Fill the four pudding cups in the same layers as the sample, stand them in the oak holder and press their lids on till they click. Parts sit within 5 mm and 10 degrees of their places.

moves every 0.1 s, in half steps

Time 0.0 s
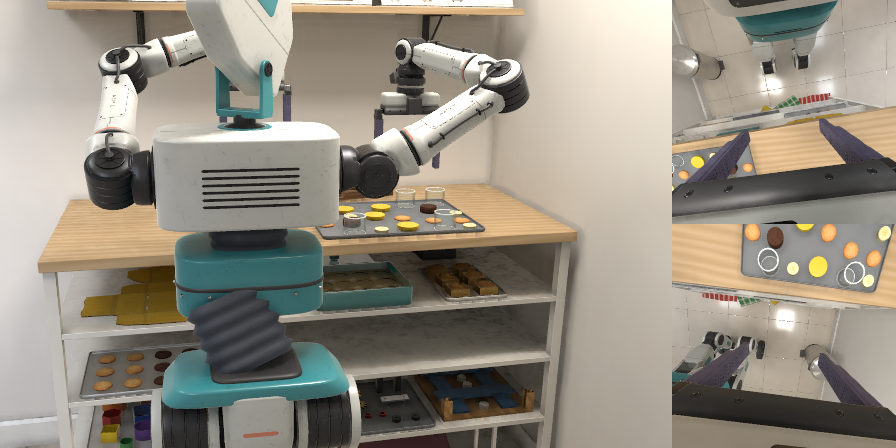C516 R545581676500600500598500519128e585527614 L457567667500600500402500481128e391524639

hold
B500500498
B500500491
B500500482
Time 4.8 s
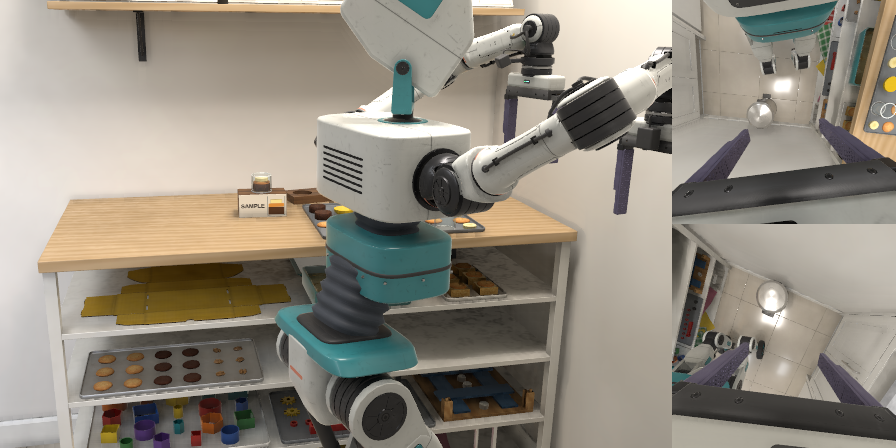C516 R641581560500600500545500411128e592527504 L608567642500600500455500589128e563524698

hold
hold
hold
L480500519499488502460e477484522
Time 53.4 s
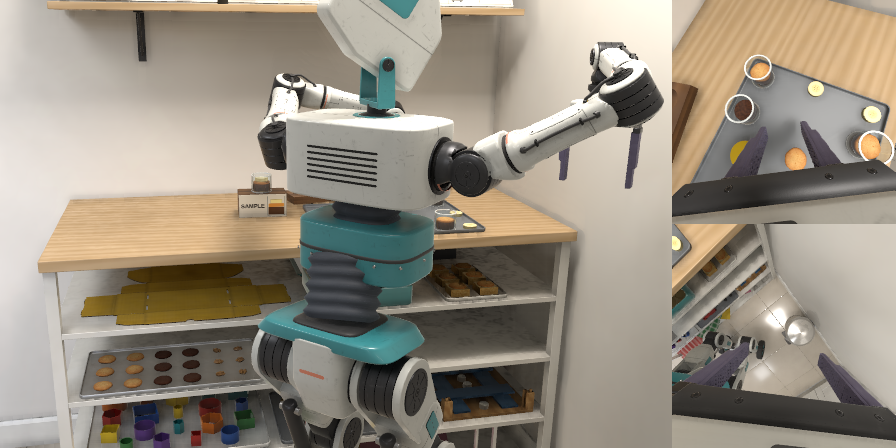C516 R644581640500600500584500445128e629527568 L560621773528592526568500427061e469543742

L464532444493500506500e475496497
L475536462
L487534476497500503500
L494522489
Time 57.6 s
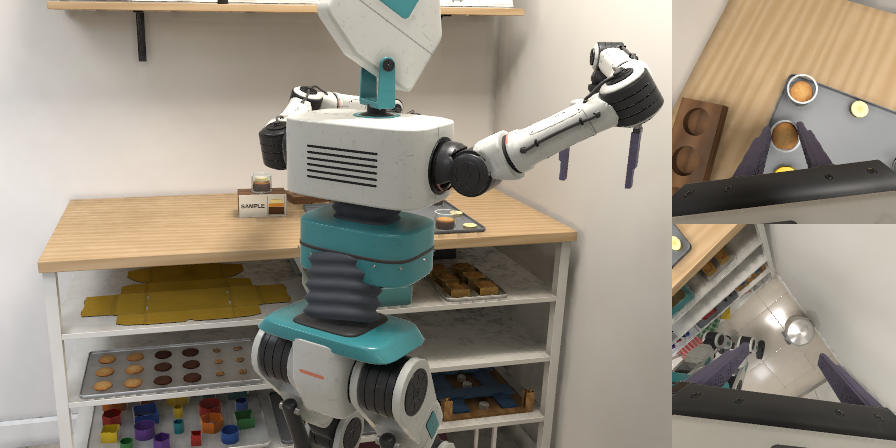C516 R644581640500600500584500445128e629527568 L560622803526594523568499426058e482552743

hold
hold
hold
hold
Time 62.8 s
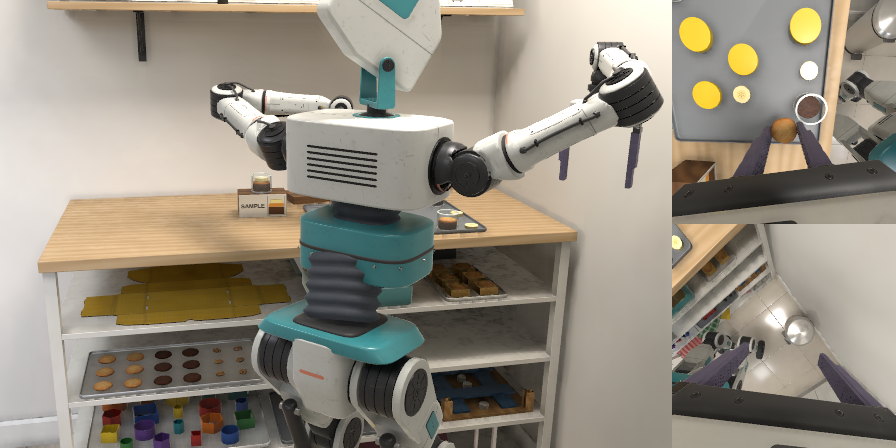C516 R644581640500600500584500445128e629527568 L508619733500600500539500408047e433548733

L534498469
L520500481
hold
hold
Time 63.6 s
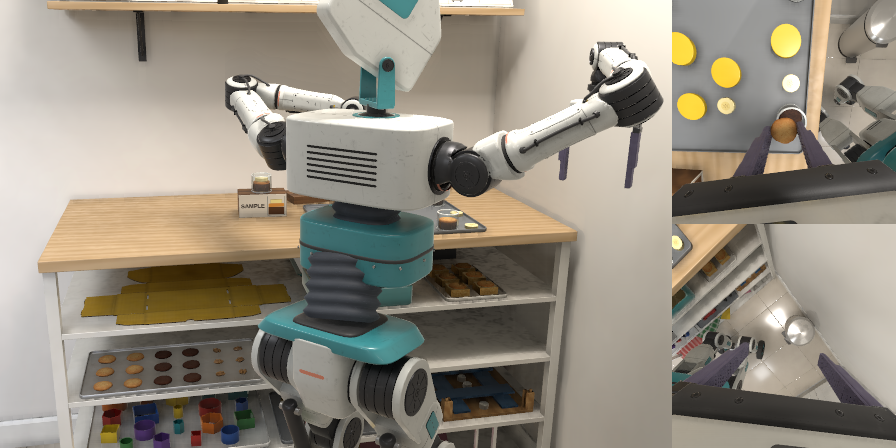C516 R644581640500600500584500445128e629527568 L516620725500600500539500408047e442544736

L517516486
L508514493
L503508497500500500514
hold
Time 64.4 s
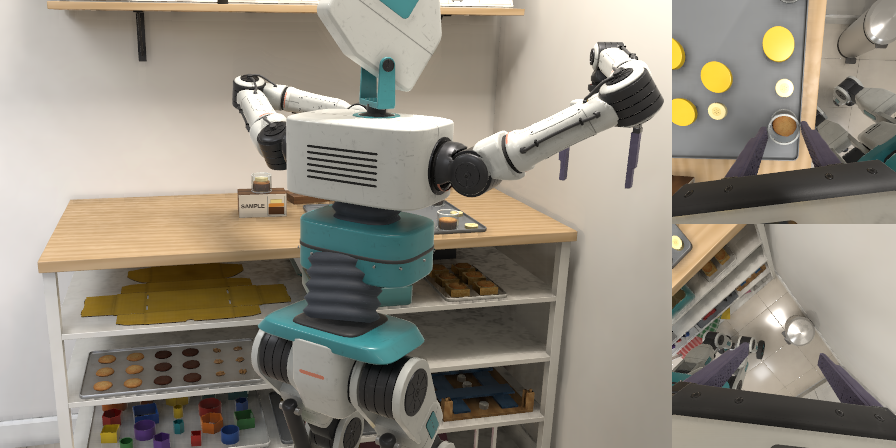C516 R644581640500600500584500445128e629527568 L518623723500600500539500408061e445544737

hold
hold
hold
L504488502501496498500
L512478503501490498489
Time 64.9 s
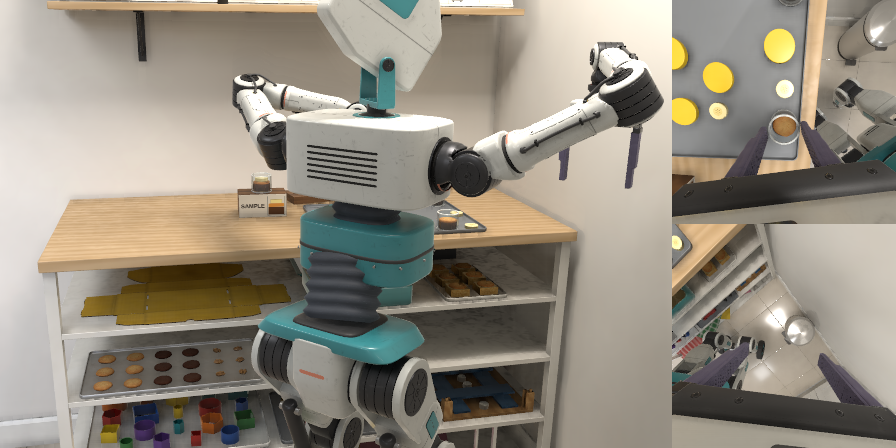C516 R644581640500600500584500445128e629527568 L519621724501600500541500409061e445543737

L520480505502480496500
L527488508502472495500
L531494510503468493500
L531498510505468494500e520484500
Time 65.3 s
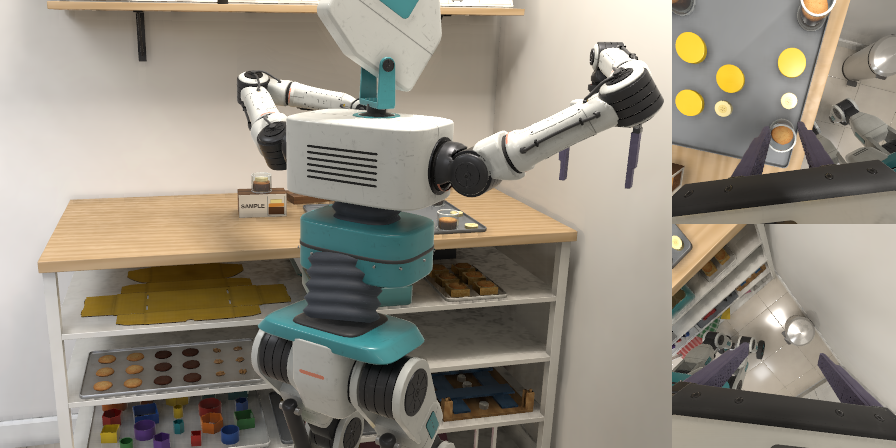C516 R644581640500600500584500445128e629527568 L525619725505600503559500420050e448541738

L531504510505468494500
L531506510505470494500
L529510509507470494500
L529516509507468494500
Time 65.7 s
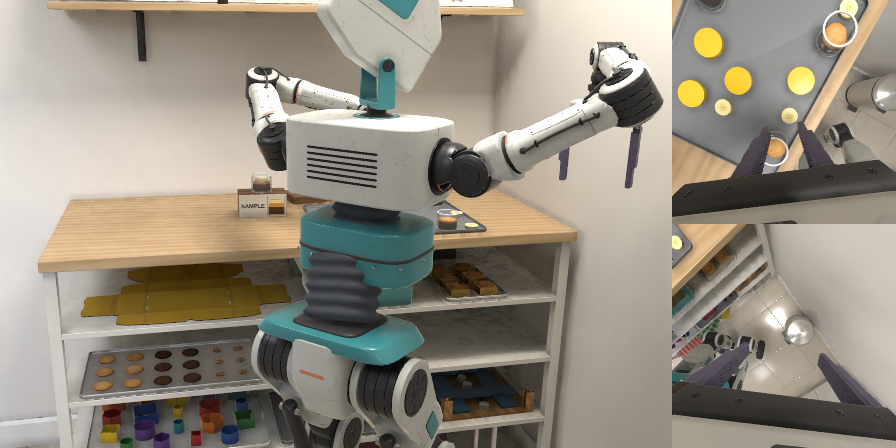C516 R644581640500600500584500445128e629527568 L532620727507599509577500436050e454539738

L528522511507468494500
L528530511506470496500
L521536507505478498500
L514538504503486497500
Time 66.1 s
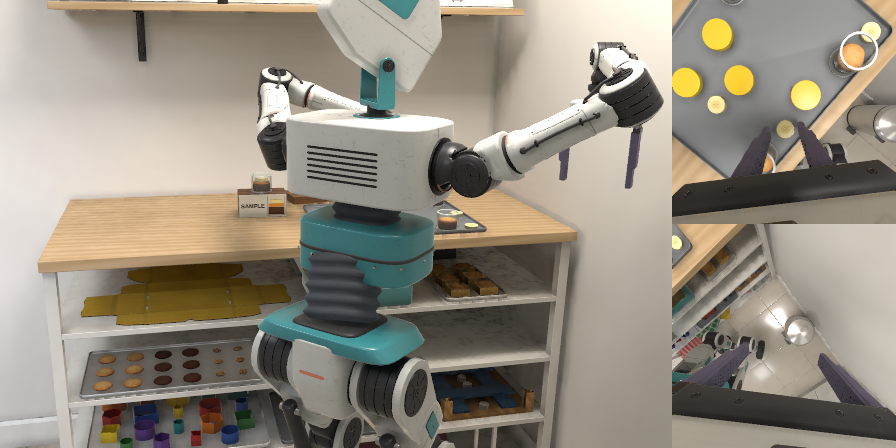C516 R645581640500600500584500445128e629527568 L537627729507599515588500452050e462539740

L505524502
L500508500501498498500
hold
hold
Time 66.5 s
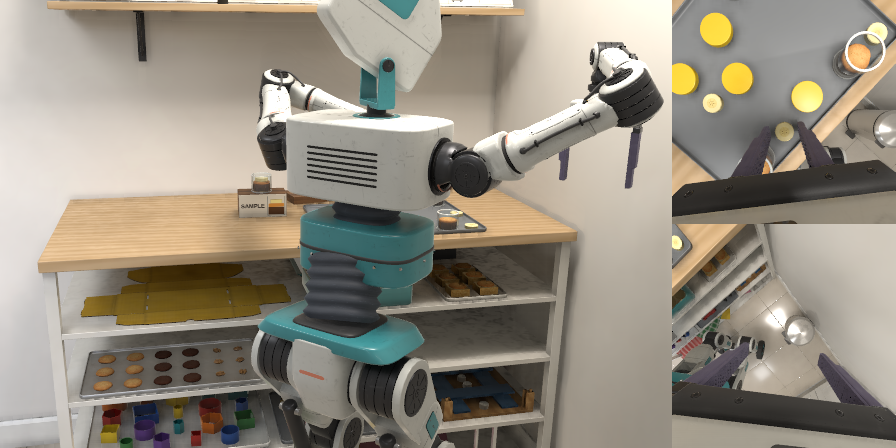C516 R644581640500600500584500445128e629527568 L537630729508598515589500454050e463541741

L500510500
L500518500e506500501
L498518499
L500514500
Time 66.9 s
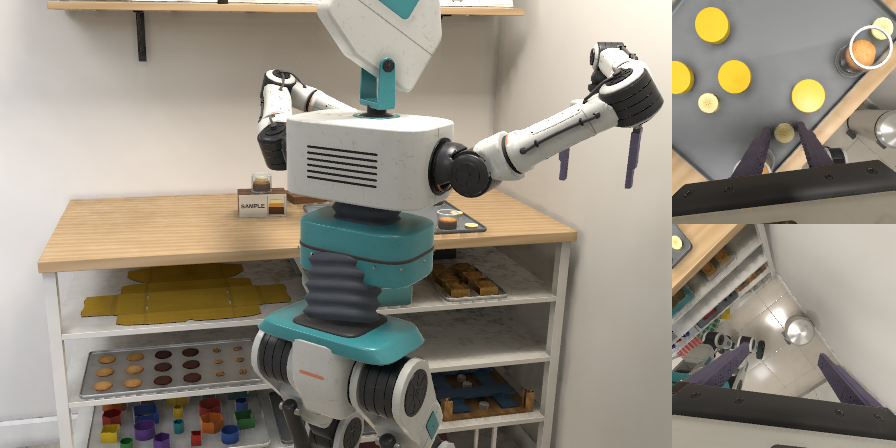C516 R644581640500600500584500445128e629527568 L537633729508598515589500454050e464541741

L500512500
L500508500
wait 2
L500500500500500500483
hold
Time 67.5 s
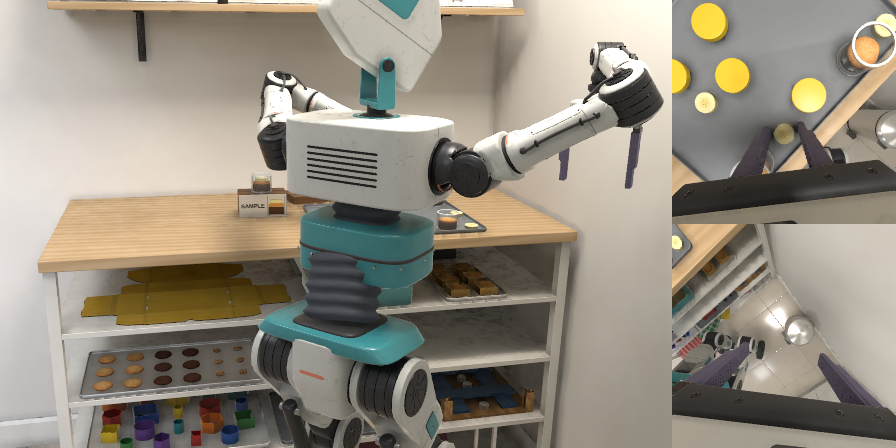C516 R644581640500600500584500445128e629527568 L537634729508598515589500454050e465542741

hold
hold
hold
hold
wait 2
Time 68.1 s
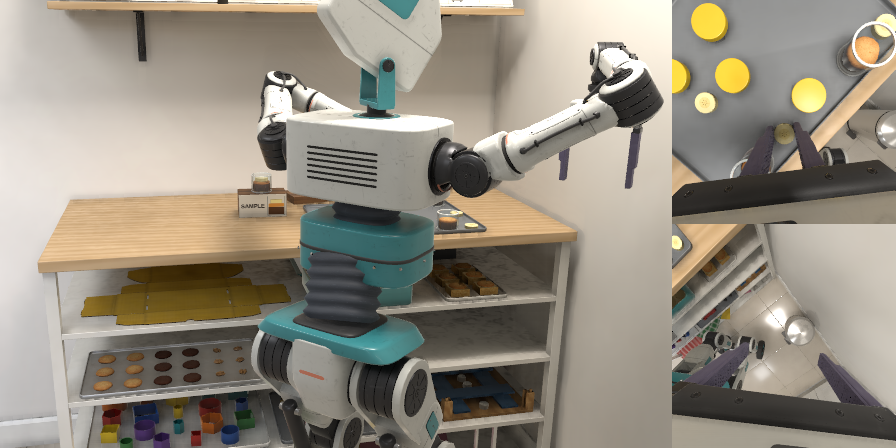C516 R644581640500600500584500445128e629527568 L537634729508598515589500454036e465542741

L498476499
L494450499
L485438495
L473440492
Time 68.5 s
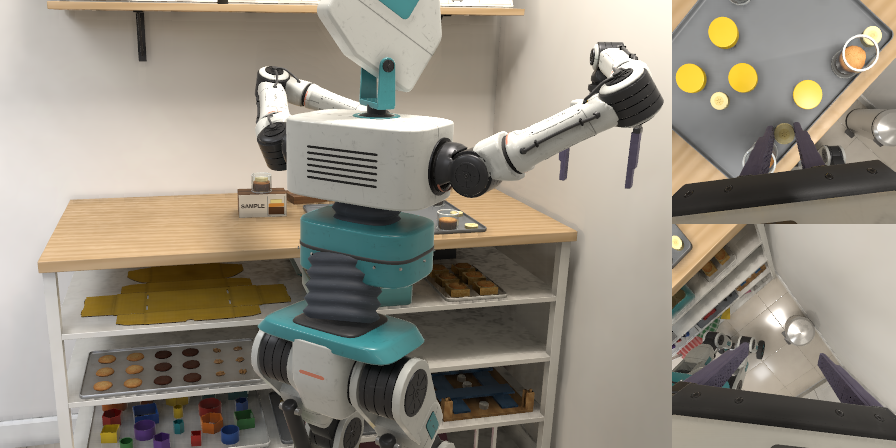C516 R644581640500600500584500445128e629527568 L535624728508598515589500454036e460539739

L463452490
L457468489
L453486487
L455500488
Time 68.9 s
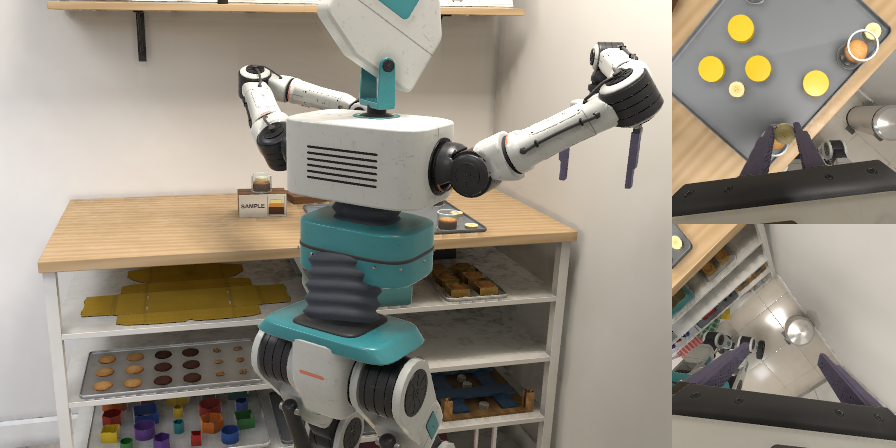C516 R644581640500600500584500445128e629527568 L525618726509598515589499454036e449538736

L470504493e476500491
Le494494495
hold
hold
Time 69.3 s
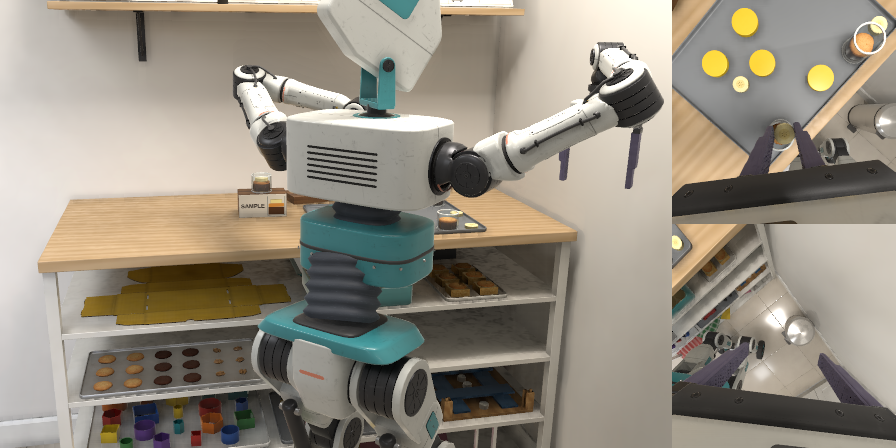C516 R645581640500600500584500445128e629527568 L522618725508598515589500454036e446538735

L488504497
L477508492
L483514494
L493518497
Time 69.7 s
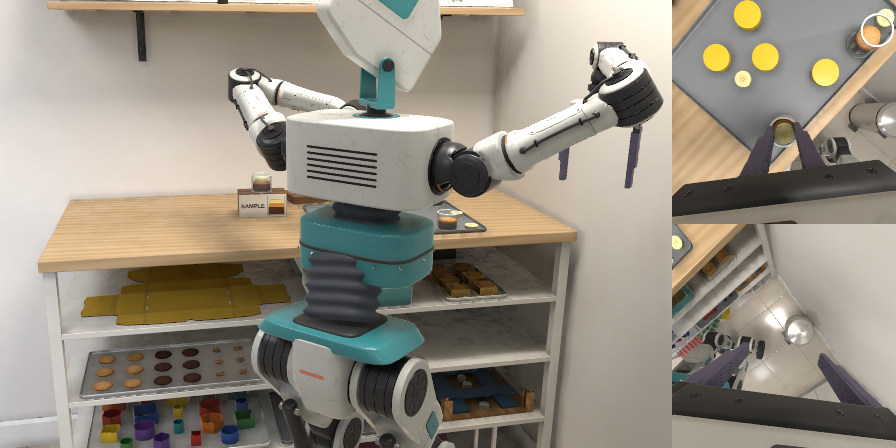C516 R644581640500600500584500445128e629527568 L519620724508598515589500454036e443539735

L496514498
L500508500500500500514
hold
hold
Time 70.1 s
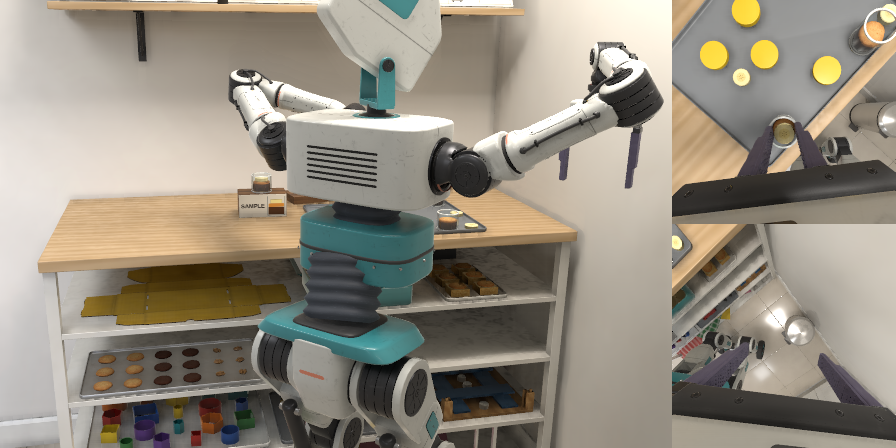C516 R644581640500600500584500445128e629527568 L519622724508598515589500454050e443540735

hold
hold
hold
hold
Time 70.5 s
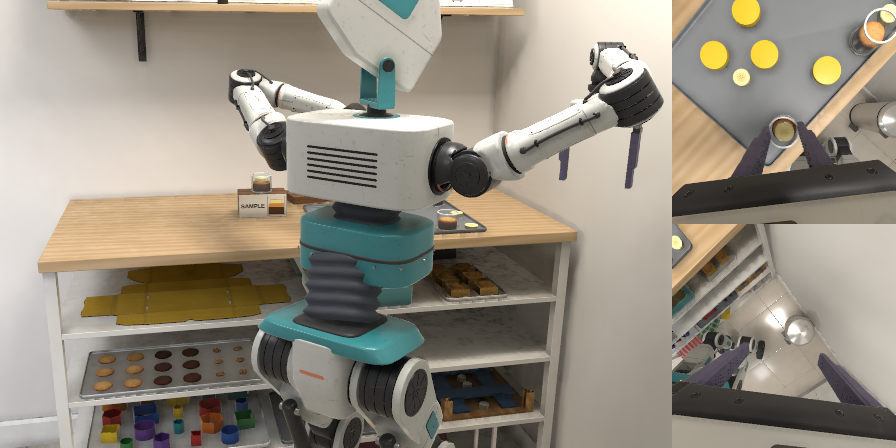C516 R644581640500600500584500445128e629527568 L519622724508598515589500454050e443540735

L498490508502504501500
L497482521503508499500
L497488540503516497500
L498498558506524496500
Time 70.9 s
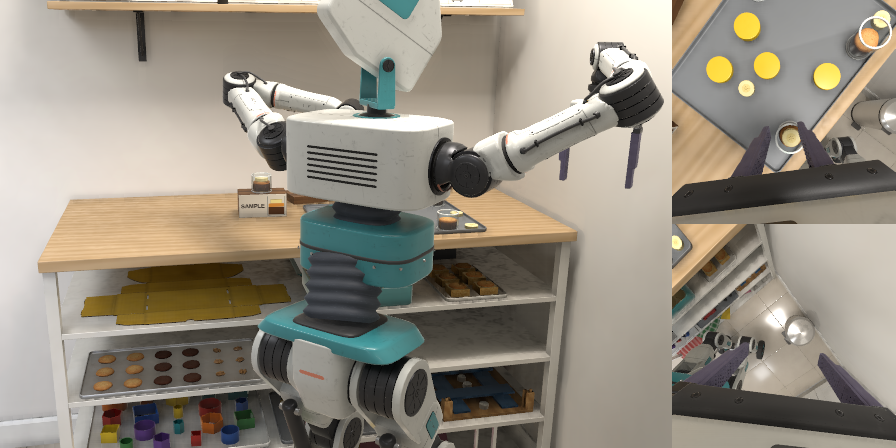C516 R644581640500600500584500445128e629527568 L519620731511598517584500446050e439542734

L496504571509528495500
L496506575510532493500
L496510575508532493500
L496516575508532493500e465526486
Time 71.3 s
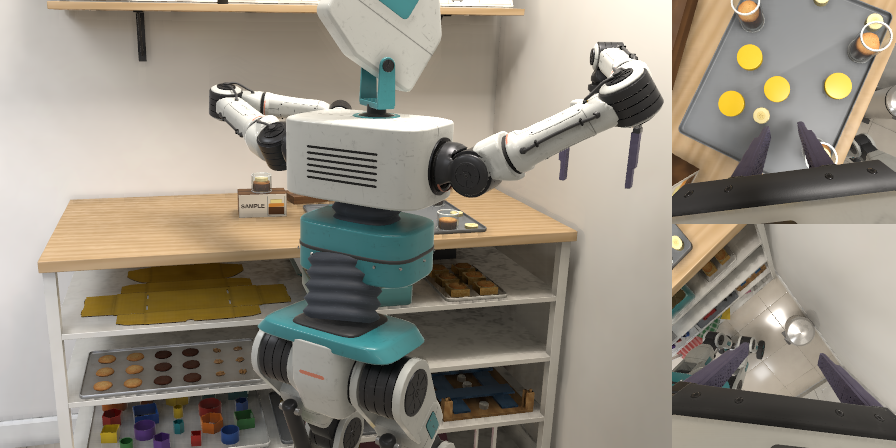C516 R644581640500600500584500445128e629527568 L518622747520596518569499428050e431549732

L495520573509530491500
L494524566508526493500
L495530548506520496500
L500530529503512497500
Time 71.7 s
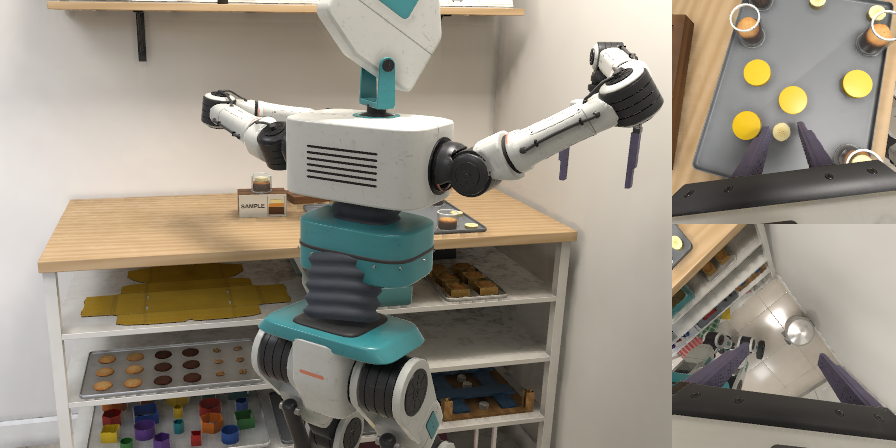C516 R644581640500600500584500445128e629527568 L517628760527594518555500417050e426554730

L500518513
L498504504501502498500
hold
hold
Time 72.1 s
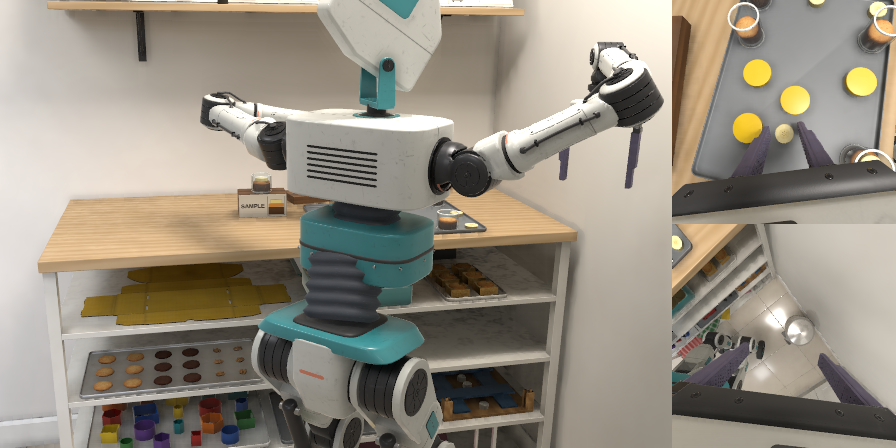C516 R644581640500600500584500445128e629527568 L517629761529594518554500416050e425555730

hold
hold
hold
L503500499
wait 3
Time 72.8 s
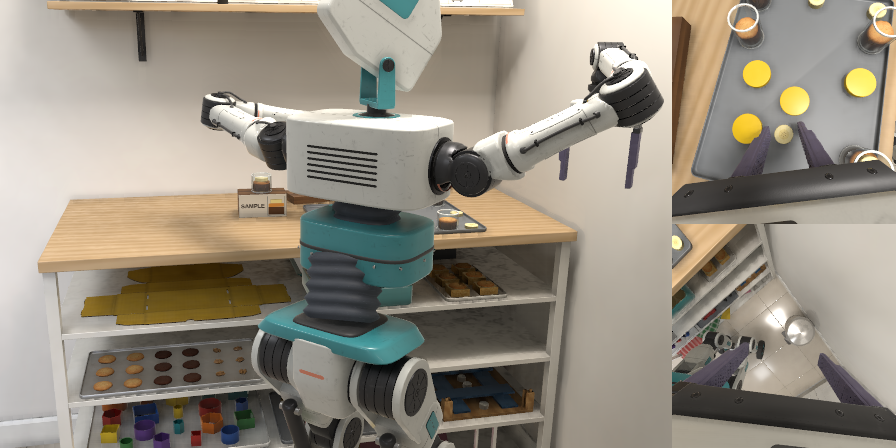C516 R644581640500600500584500445128e629527568 L517629761529594518554500416050e426555730

L497510501
L497520501
L497520501
L500516500
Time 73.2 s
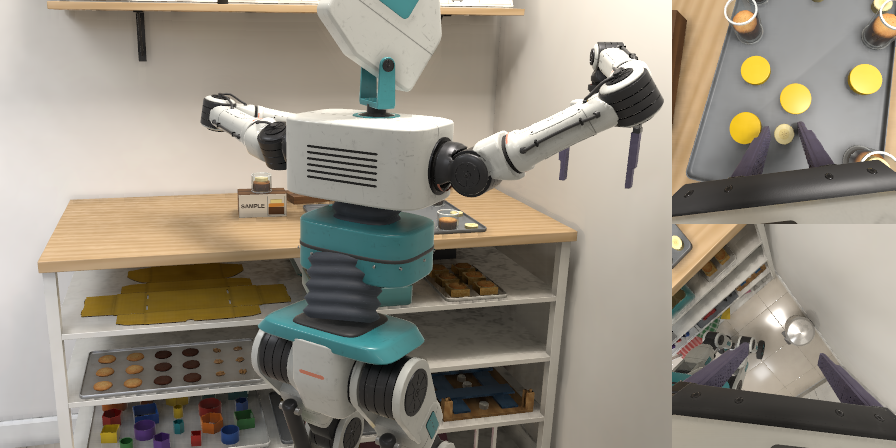C516 R644581640500600500584500445128e629527568 L517632761529594518554500416050e426556730

L502510501
L500506500
hold
hold
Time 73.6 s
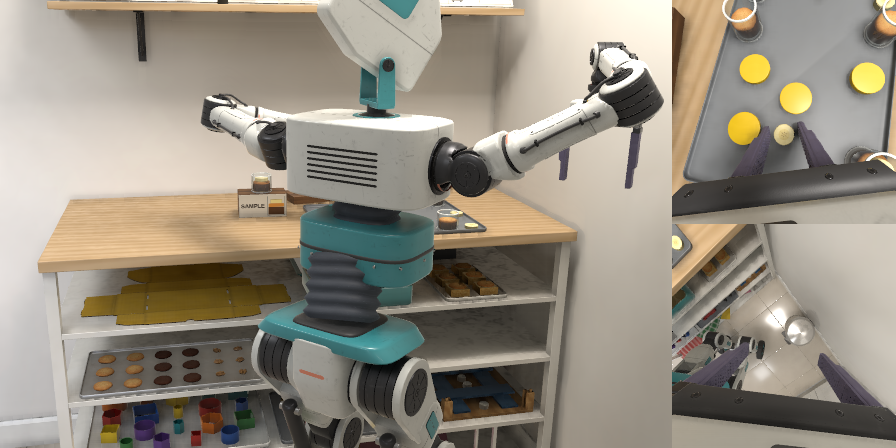C516 R644581640500600500584500445128e629527568 L517633761529594518554500416050e426556730

L500500500500498500483
hold
hold
hold
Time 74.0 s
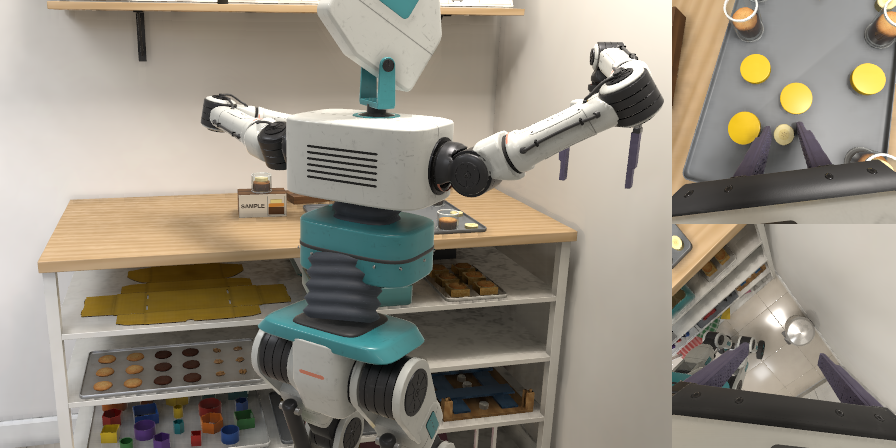C516 R644581640500600500584500445128e629527568 L517633761529594518554500416037e426556730

hold
hold
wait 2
L505482504
L511464509
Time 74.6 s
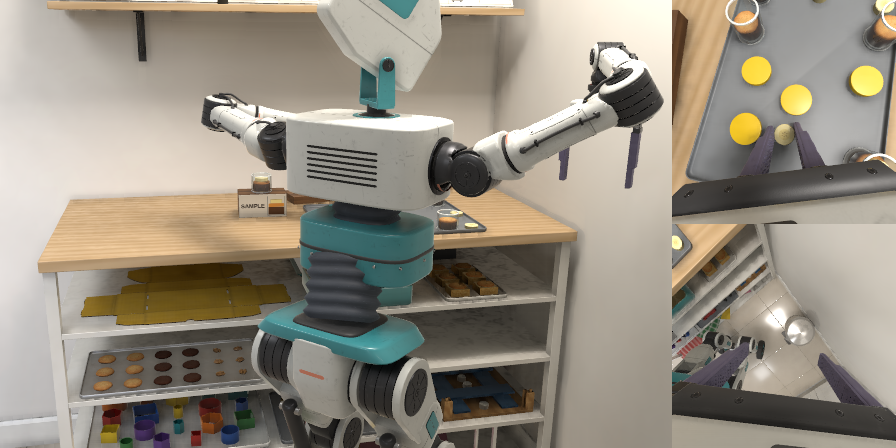C516 R644581640500600500584500445128e629527568 L518631761529594518554500416036e426556730

L528456526e529470513
L546458543
L563462560
L572470568
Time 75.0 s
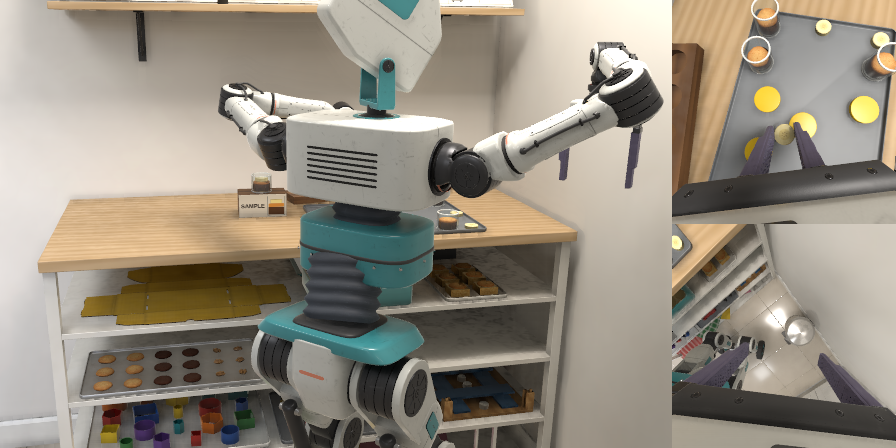C516 R644581640500600500584500445128e629527568 L529622772528594518554500416036e437549735

L576478574
L580484576
L581488577503500499500
L578492575e599500519
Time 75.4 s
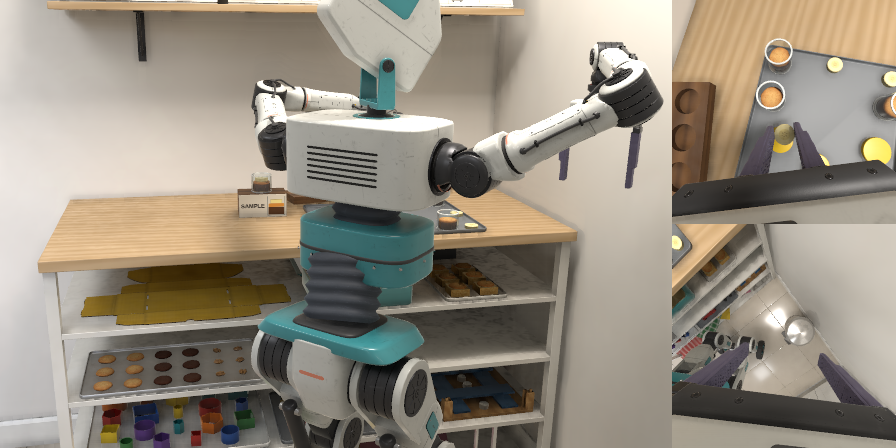C516 R644581640500600500584500445128e629527568 L547619788528594517554499416036e458548742

L566496563
L550498549
L527500528
L507500510
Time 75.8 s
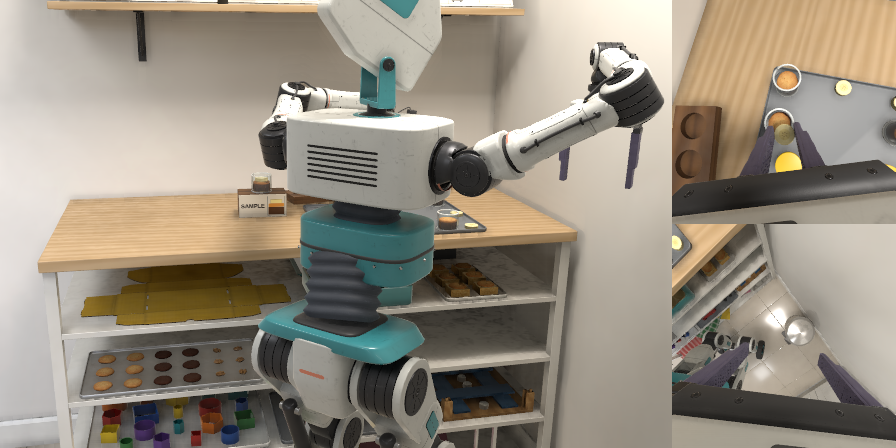C516 R645581640500600500584500445128e629527568 L556618796528594518554500416036e474549744

hold
hold
hold
hold
L510502516
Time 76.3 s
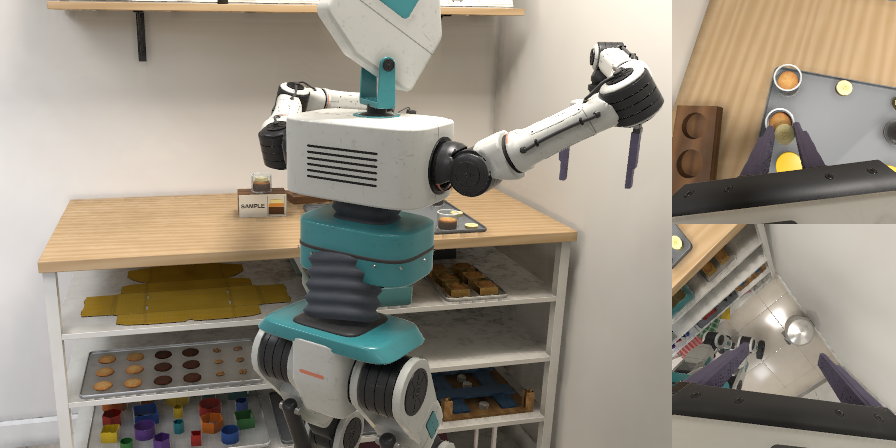C516 R644581640500600500584500445128e629527568 L556618797529594519554500416036e473549744

L520504529
L518512524
L509516513
L504512506
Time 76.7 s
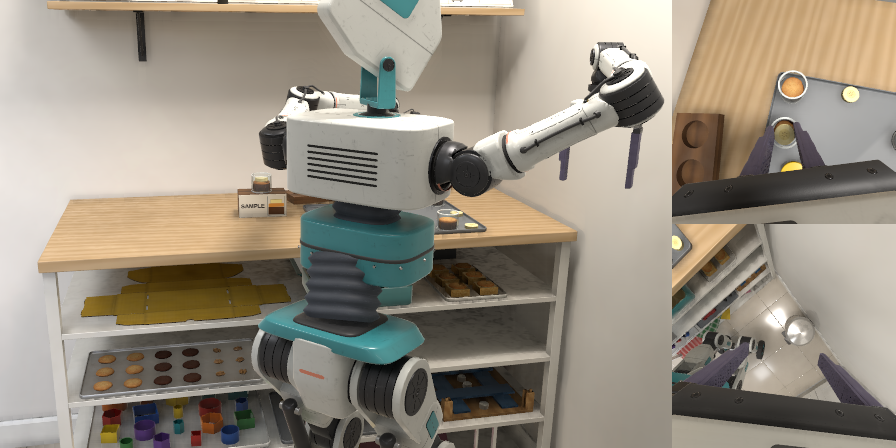C516 R645581640500600500584500445128e629527568 L559621801528594518554500416036e480552744

L501506503500500500514
hold
hold
hold
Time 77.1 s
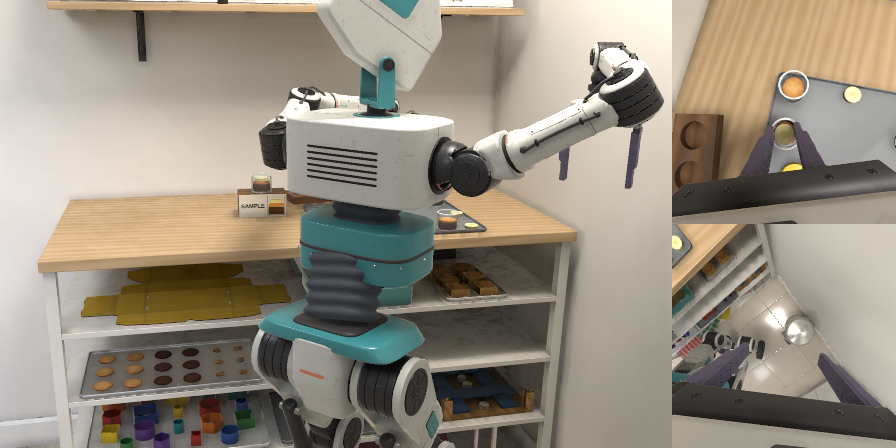C516 R644581640500600500584500445128e629527568 L559622801528594518554500416036e480552744

hold
hold
hold
hold
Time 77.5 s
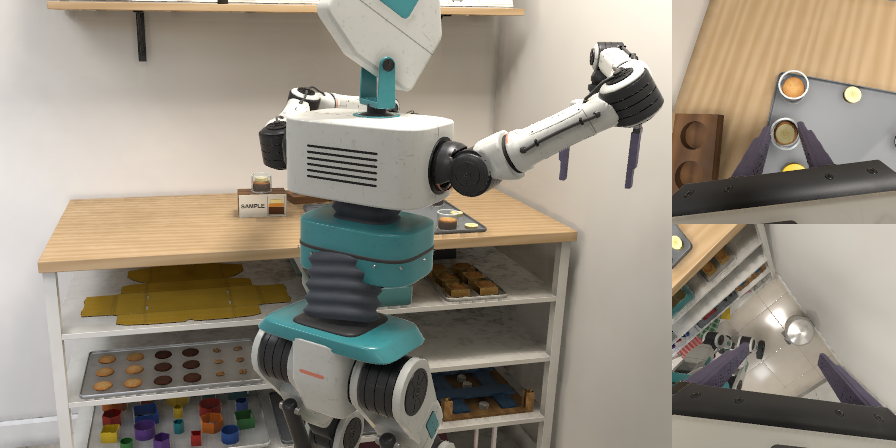C516 R644581640500600500584500445128e629527568 L559621801528594518554500416050e480552744

L508492493501502498500
L520484485503504497500
L542486471504506495500
L561494458503508493500
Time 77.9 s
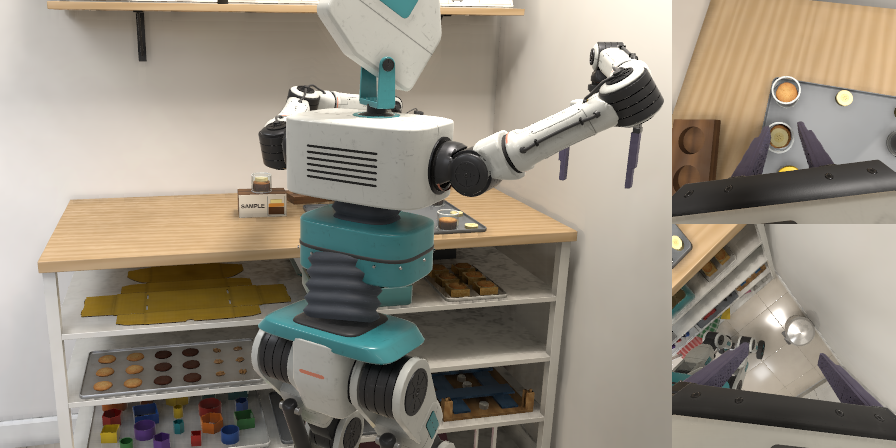C516 R644581640500600500584500445128e629527568 L564619798531593519552500415050e480551743

L572502447504510491500
L576506445504510491500
L579510444505510489500
L579516444505512489500e534498493
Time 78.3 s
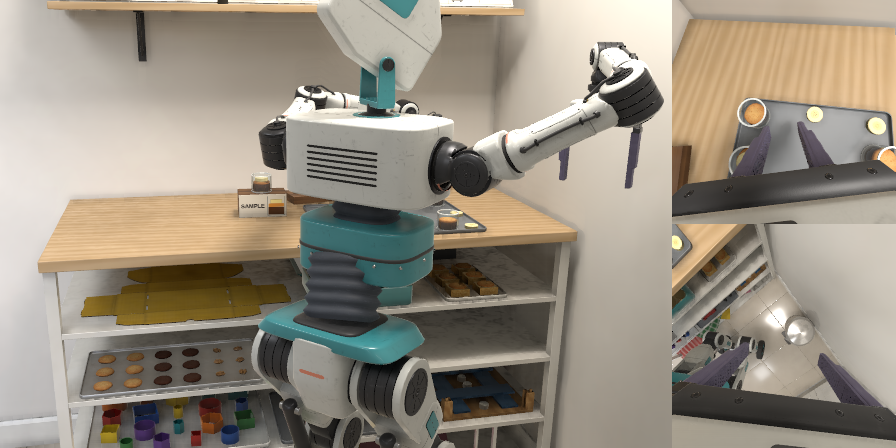C516 R644581640500600500584500445128e629527568 L580620786539590520545500411050e486551743

L569524450504510491500e534504493
L559526457503508493500
L543530469502506495500
L526528481502504496500
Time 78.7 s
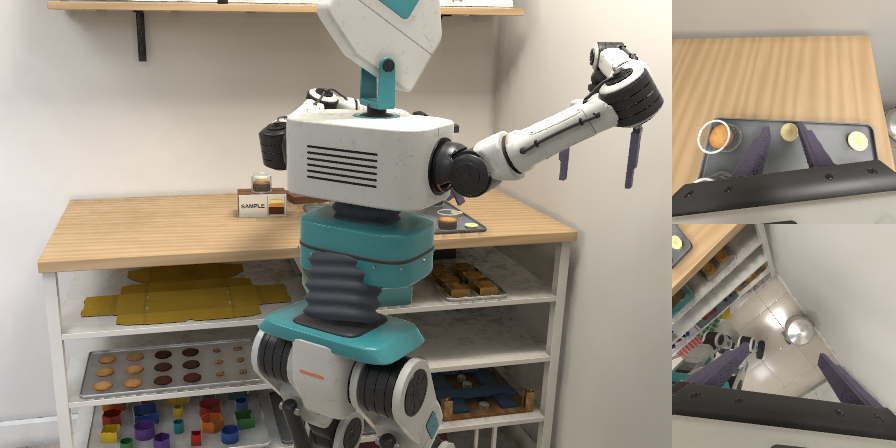C516 R644581640500600500584500445128e629527568 L593626776545587519539500408050e493553741

L510518493
hold
hold
L500500500
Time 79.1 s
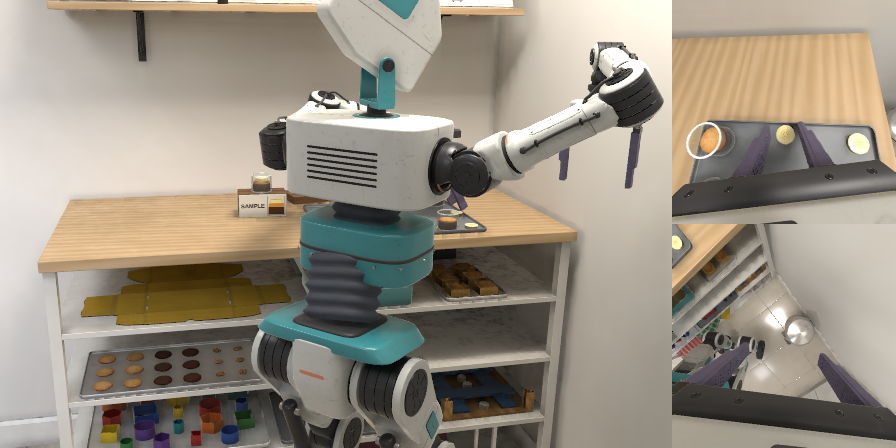C516 R644581640500600500584500445128e629527568 L595628775546587519539500408050e493554741

hold
L501510498
L501518498
L502520501
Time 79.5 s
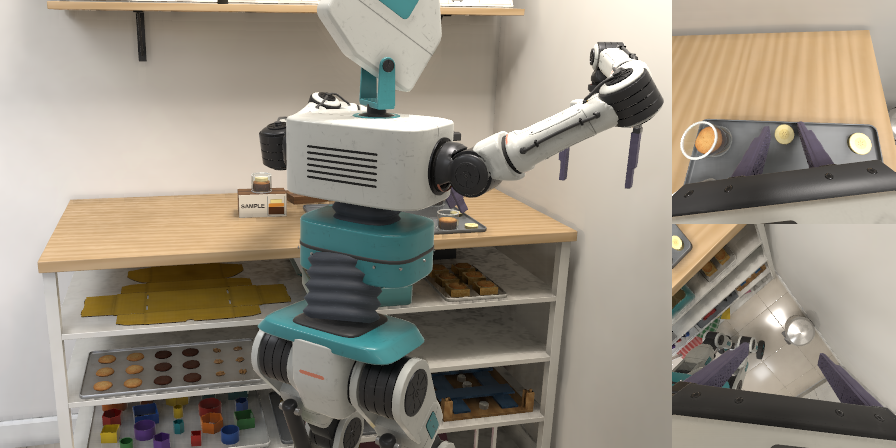C516 R644581640500600500584500445128e629527568 L595631775546587519539500408050e494555741

L501514503501500498500
L500510500
L498508499
hold
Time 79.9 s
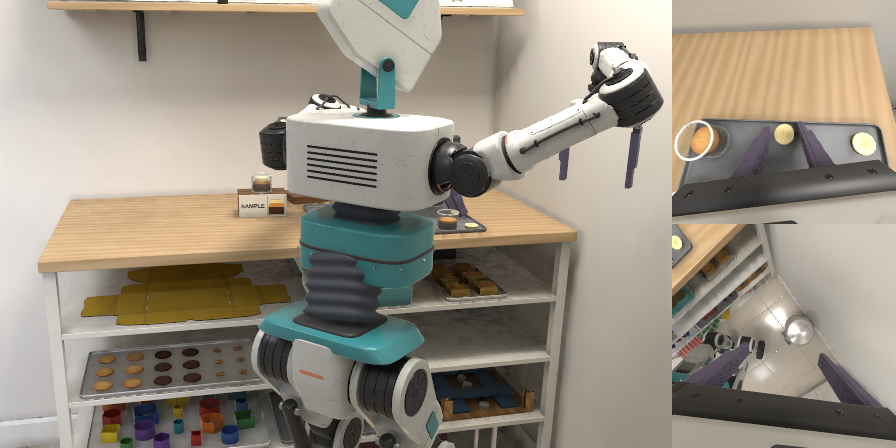C516 R644581640500600500584500445128e629527568 L595633775546586519539500408050e494557741

hold
L500500500500500500484
hold
hold
hold
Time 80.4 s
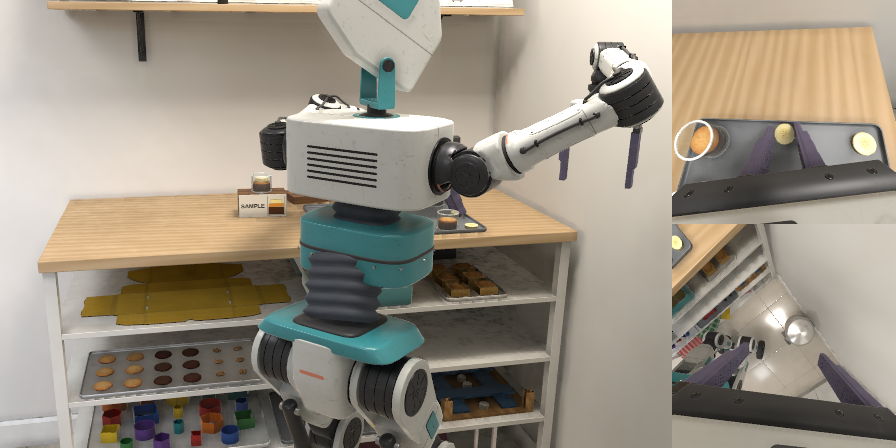C516 R644581640500600500584500445128e629527568 L595633775546586519539500408036e494557741

hold
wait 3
L498480504
L497462507500498500500
L494454519500494500500
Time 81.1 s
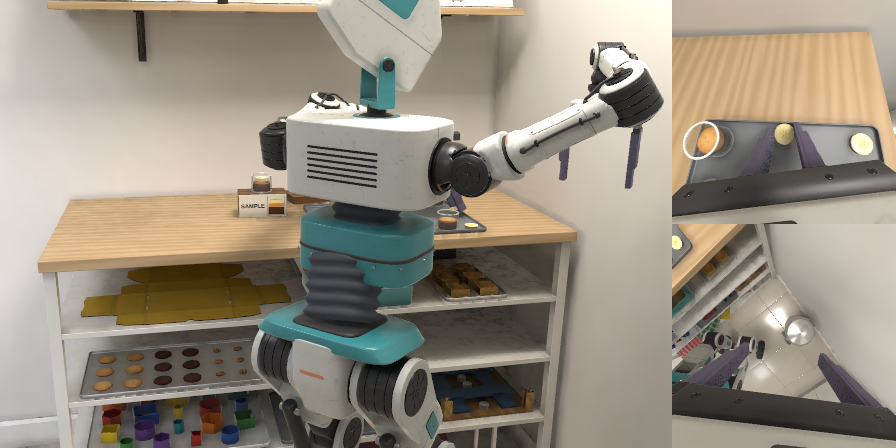C516 R644581640500600500584500445128e629527568 L595629776546586520539500408036e493555741

L488456532500490500500
L481460551500484500500
L476464568500480500500
L471474577500476500500
